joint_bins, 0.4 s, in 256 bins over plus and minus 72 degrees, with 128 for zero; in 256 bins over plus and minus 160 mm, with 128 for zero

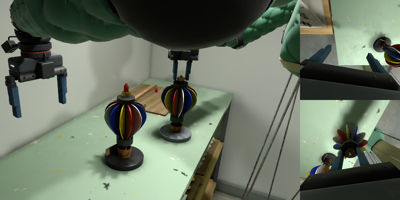R joints 54 27 -78 123 60 -102 133, 521 44 264, -1 0 -100, -69 -73 0, 40. L joints -3 80 -9 112 76 -83 23, 579 620 291, 0 0 -100, 0 -100 0, 110. Torso joints 927. Base. Camera 14 948 547, 55 -76 -35, -80 -60 6

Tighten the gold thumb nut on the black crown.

131 128 125 128 130 130 108 92 128 128 128 128 128 128 128 255 128 128 128 128
